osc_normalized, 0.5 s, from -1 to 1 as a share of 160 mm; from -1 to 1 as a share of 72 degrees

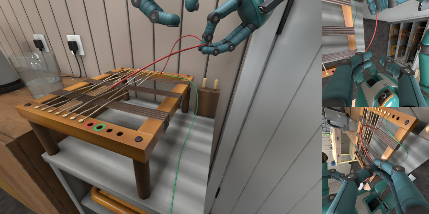R 543 -12 245, -15 73 -66, 32 -60 -73, 0, tips 0 -3 146, 12 2 147, -12 2 147. L 431 43 304, -11 -52 -85, -19 -83 53, 16, tips 0 17 145, 12 -16 147, -12 -16 147. Base. Head 12 30. Camera 194 19 279, 85 18 -50, 21 -98 0

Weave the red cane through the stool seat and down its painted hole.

[0.001, 0.004, 0.005, 0.004, 0.011, -0.001, 1.00, 0.000, 0.000, 0.000, 0.000, 0.000, 0.000, 0.000, 0.000, 0.000, 0.000, 0.000, 0.000, 0.000, 0.000, 0.000, 0.75, 0.000, 0.000, 0.000, 0.000, 0.000, 0.000, 0.000, 0.000, 0.000, 0.000, 0.000, 0.000, 0.000, 0.000]
